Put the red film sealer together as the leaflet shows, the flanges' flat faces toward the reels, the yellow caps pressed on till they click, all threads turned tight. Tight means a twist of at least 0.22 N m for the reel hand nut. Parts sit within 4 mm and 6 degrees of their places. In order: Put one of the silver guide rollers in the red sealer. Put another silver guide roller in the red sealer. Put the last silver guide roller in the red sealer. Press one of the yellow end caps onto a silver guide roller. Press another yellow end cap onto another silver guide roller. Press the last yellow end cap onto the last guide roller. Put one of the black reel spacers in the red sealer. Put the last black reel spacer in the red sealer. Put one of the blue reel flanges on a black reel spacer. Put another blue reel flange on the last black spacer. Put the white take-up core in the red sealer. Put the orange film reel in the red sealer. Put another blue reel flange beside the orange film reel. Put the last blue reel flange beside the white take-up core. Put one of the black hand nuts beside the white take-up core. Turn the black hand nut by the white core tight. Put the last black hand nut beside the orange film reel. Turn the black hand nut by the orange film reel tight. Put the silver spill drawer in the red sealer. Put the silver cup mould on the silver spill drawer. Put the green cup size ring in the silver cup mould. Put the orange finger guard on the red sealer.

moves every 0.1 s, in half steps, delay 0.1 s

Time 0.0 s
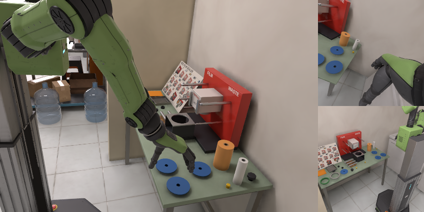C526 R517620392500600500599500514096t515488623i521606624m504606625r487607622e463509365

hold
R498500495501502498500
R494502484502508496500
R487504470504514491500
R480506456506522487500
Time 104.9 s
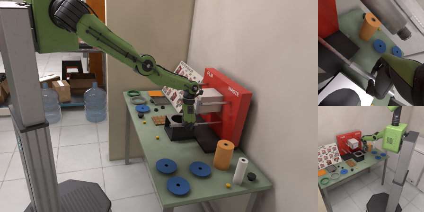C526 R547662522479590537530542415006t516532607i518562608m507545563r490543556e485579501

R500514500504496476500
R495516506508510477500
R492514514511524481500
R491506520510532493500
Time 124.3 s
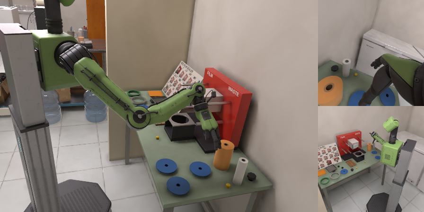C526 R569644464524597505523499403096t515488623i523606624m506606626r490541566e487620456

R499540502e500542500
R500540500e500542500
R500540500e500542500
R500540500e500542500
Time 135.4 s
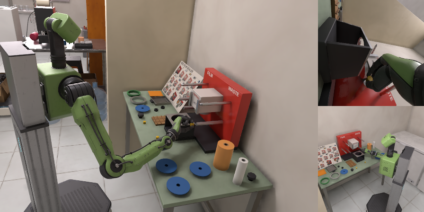C526 R557661526592514537479439576010t515533624i524559625m506557625r490543556e463669442

R515500507512500503500
R506500507
R503496503502500501500
R503496499
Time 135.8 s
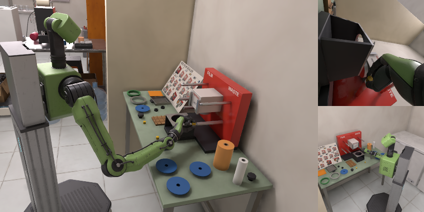C526 R559661527592513537480434573010t515533624i524558625m506557624r490543556e464671445

R503498497t501510497
R502498496498500499500
R502500496
R501504498t501509497
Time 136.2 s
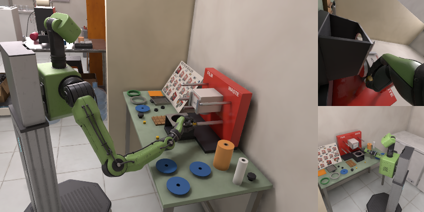C526 R560661526592513537480435573010t515533624i524559626m506557625r490543556e464670444

Rt501511497i498491497
R502506501502500501500t501512496i498490496m500496498
R501504503
R502502505502500501500t502513496i498489496
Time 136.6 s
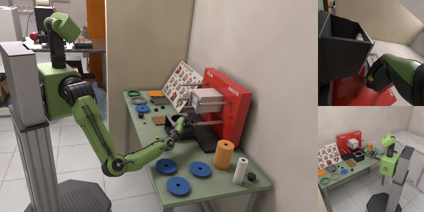C526 R560661527592513538480434572009t514534624i523559625m507558625r490543556e464671445

R509502504505500502500i498490496
R514500502507500503500t502509497i499493497m500498499
R516498503509500504500t503510497i499492497m499497499
R515500505510500502500t502509498m499498500
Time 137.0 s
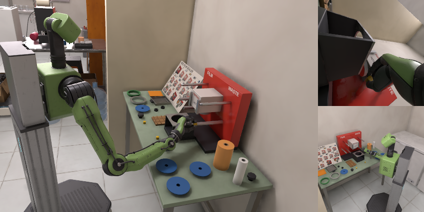C526 R561661527592512538481431569009t514533624i524558625m507557624r490543556e465672447

R512500503t502511497
Rt503514496m500498500
Rt504516495i498492497
Rt503516495i499494498m500496498
R504504502
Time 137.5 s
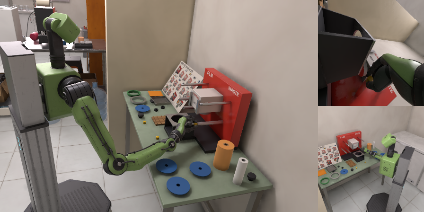C526 R562661528591511539481428567009t514532624i524557624m506556623r490543556e465673449

R504504502500500500500
R504502502
hold
R501502503
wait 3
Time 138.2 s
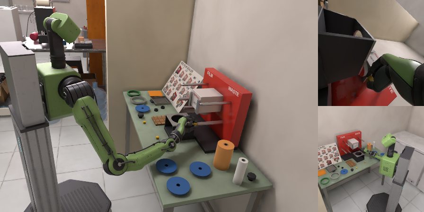C526 R562661528591511539481428567009t513533624i524557624m506557623r490543556e465673449

Rt505514496i498494498
Rt502507498i499497499m500498499
Rt500499500i501500500m500501500
Rt500499500i501502500m500502500
Rt500498500i500503500m500503500
Rt501497500i500505500m500504501
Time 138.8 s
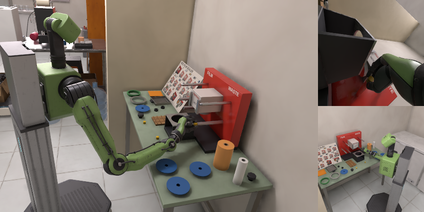C526 R562661528591512539481428567013t512530624i524558624m506559623r490543556e465673450

Rt502495500i500508500m500507501r500499503
R501498498i500507501m500507502r500499505
Rr500499505
Rt501500500i499502500m500503501r500499506
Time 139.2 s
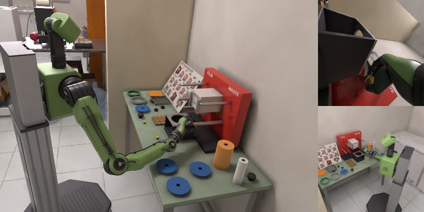C526 R562661528591512539481428567026t514525624i524566625m506566625r490542560e465673449

Ri499501500r500499505
R495496496497498501500r500499504
R488490488496494500500
R478484475493488506500
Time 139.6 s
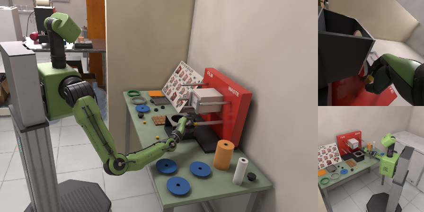C526 R562661527591512540480429567027t514526624i523568625m506568625r490540565e465672448

R473484463489482515500
R476488470489484515500
R489496486494492508500
hold
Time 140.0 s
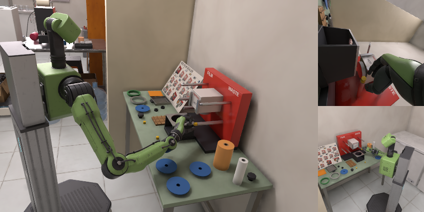C526 R556658521585523548479432570027t514526624i523568625m506568625r490540566e467661434

hold
hold
R500500500499500502500
R496504500499502513500
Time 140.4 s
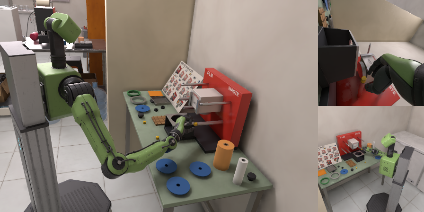C526 R557659521585524548479432570027t514526624i523568625m506568625r490540566e467661434

R489508500496506524500
R486512496496508529500
R483514494495510531500t501497500i500503500m500503500
R474522495495518540500
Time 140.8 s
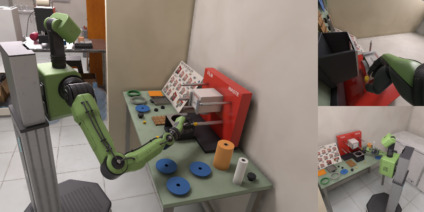C526 R554662520580542542498431573028t515525624i523568625m506569625r490540566e466657429

R461528489497526549500
R451534482498534552500
R443534476499538550500i500501500
R434534470501540547500
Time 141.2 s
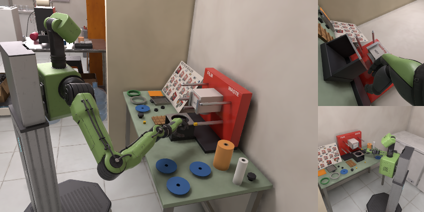C526 R543670516567570524540439568033t515523624i523571625m506571625r490540566e464653424

R430536466504540544500
R431538473508532536500
R442536483509522528500
R465522491506510516500
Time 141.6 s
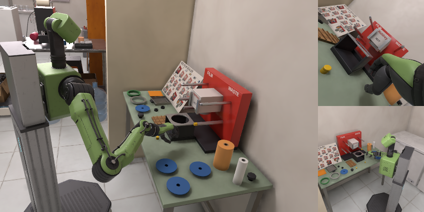C526 R529677511551585515568450554033t515523624i523571625m506571625r490540566e461653422

hold
R498502499499500502500
hold
R500500500500500500500
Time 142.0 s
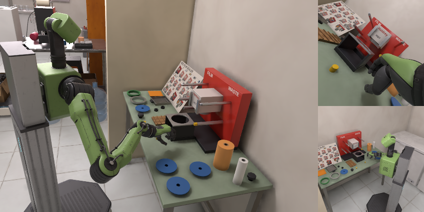C526 R526679510548587515571452551033t515523624i523571625m506571625r490540566e459654421

hold
R500492500e500490500
R500476500e500474500
R500460500e503460499
R500448500e506450496
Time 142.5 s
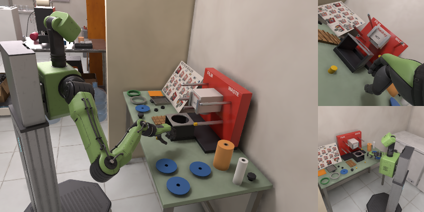C526 R527675510548587515571452551033t515523624i523571625m506571625r490540566e460649421

R500448500e505450498
R500454500e500454500
R500456500e499458502
R499458502e497462501
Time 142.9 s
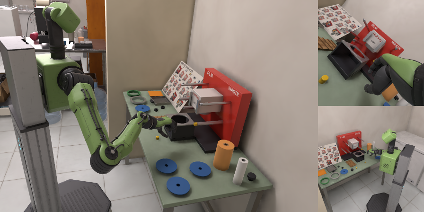C526 R526665510548586515571452551033t515523624i523571625m506571625r490540566e460638420

R499468502e491472505
R502484501e493488506
hold
R500500500
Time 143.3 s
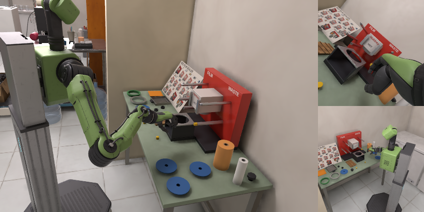C526 R527659510548587515571452551033t515523624i523571625m506571625r490540566e459634421

hold
hold
R495514498496512505500
R491530496492524512500
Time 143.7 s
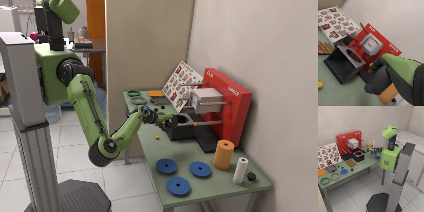C526 R527659510548587515571452551033t515523624i523571625m506571625r490540566e459634421

R481542507491528520500
R474546519489526528500
R465546539490522537500
R463540553494516543500
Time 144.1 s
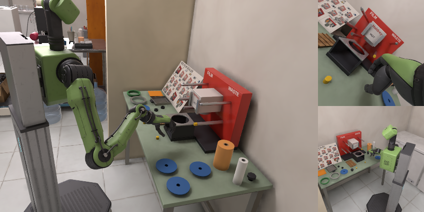C526 R521669512533594500588470537033t515523624i523571625m506571625r490540566e449660447

R471524559496510538500
R482510555499506530500
R491502540499504522500
R494500524499502513500
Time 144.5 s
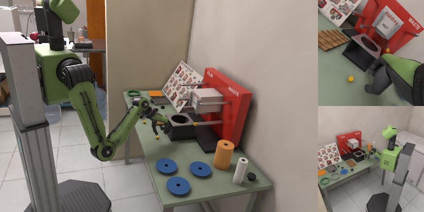C526 R515674524507600496595494531033t515523624i523571625m506571625r490540566e449666470

R495500511500500504500
hold
R499498502
R500498500500500500500
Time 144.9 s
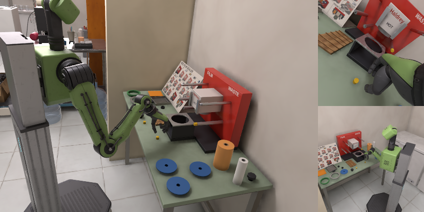C526 R514674526503600496595498531033t515523624i523571625m506571625r490540566e449666473

hold
R500500500
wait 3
R495520515503498503500
R491538529505494504500
R492544527505494504500
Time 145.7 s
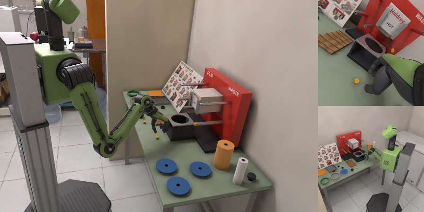C526 R513677528501600498595499532033t515523624i523571625m506571625r490540566e447667475

R494540519504496502500
R496536509502496501500
R497530503
R499524502
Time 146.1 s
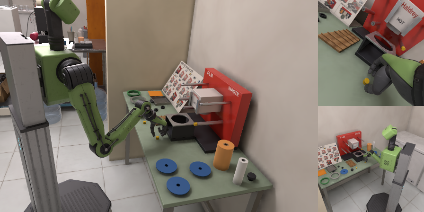C526 R512685531500600500594500535033t515523624i523571625m506571625r490540566e443669475

R499518502500498500500
R499510502
R498502499500500500500
hold
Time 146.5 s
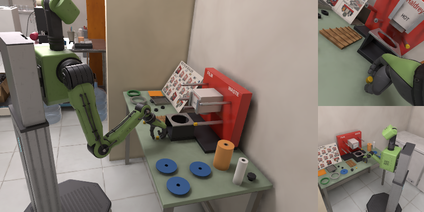C526 R512689532500600500593500536033t515523624i523571625m506571625r490540566e442669474

hold
Rt500503500i500496500m500496500
hold
Rt500503500i500495500m500495500
